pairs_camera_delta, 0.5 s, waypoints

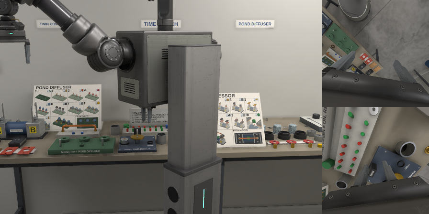R -80 71 1760, 0 97 23, 67 17 -72, 41. L -584 -179 1221, 0 97 23, -76 15 -63, 110. Base. Camera 587, 0 -97 -23

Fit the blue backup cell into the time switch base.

R: position x=+113 y=+7 z=+132 rotation rx=+0.0 ry=-16.7 rz=-4.0 | L: position x=+0 y=+0 z=+0 rotation rx=+0.0 ry=+0.0 rz=+0.1 | base forward=+0 left=+0 turn_left=+0.0
